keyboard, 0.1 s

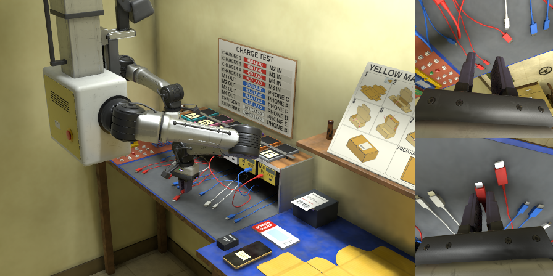R -86 981 1822, 0 100 0, -84 0 54, 11. L -143 860 2080, 1 100 0, -4 0 -100, 27. Camera 1854, 0 39 92, 100 0 0

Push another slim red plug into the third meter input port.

R> d3 r17 s4 e10 x11 L> a7 f3 s12 e12
